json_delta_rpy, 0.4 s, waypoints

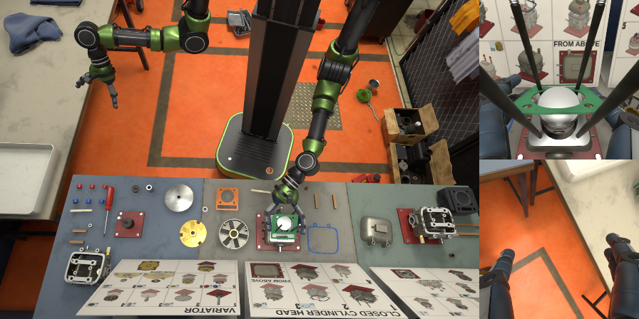R 363 -613 187, 34 -38 -86, -14 -92 36, 126, tips 0 -75 146, 12 74 147, -12 74 147. L 630 211 131, 86 25 -44, 23 -97 -9, 85, tips 0 49 145, 12 -62 148, -12 -46 147. Base. Camera 847 74 1080, -40 -8 -91, -29 95 4

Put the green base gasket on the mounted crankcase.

{"right": {"position": {"x": 0.1, "y": 0.1, "z": 0.1}, "rotation": {"roll": 0.0, "pitch": -0.1, "yaw": 0.0}}, "left": {"position": {"x": 1.4, "y": 0.0, "z": 7.0}, "rotation": {"roll": 0.0, "pitch": -0.2, "yaw": 0.0}, "grip": 0.66, "thumb": {"thumb_x": 0.0, "thumb_y": -2.0, "thumb_z": 0.3}, "index": {"index_x": 0.0, "index_y": 0.3, "index_z": 0.2}, "middle": {"middle_x": 0.0, "middle_y": 1.7, "middle_z": 0.0}}}
